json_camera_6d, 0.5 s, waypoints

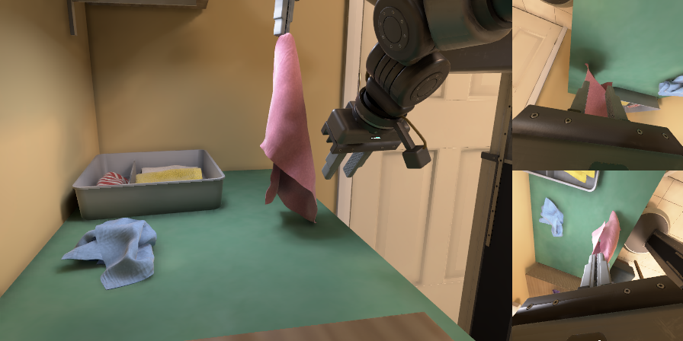R 49 -270 712, -11 99 11, 72 0 69, 2. L 137 -1 614, -22 60 77, -94 8 -33, 30. Base. Camera 301, 0 -97 -24
{"right": {"position": [0.049, -0.270, 0.712], "rotation": [-0.683, -0.153, 0.714, 0.722, 0.004, 0.692], "gripper": 0.002}, "left": {"position": [0.137, -0.001, 0.614], "rotation": [0.254, 0.797, -0.547, -0.942, 0.075, -0.328], "gripper": 0.030}, "base": [0.000, 0.000, 0.000]}

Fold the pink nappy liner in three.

{"right": {"position": [0.053, -0.281, 0.707], "rotation": [-0.904, -0.130, 0.407, 0.417, -0.060, 0.907], "gripper": 0.005}, "left": {"position": [0.134, -0.009, 0.615], "rotation": [0.233, 0.806, -0.544, -0.951, 0.073, -0.299], "gripper": 0.030}, "base": [0.000, 0.000, 0.000]}
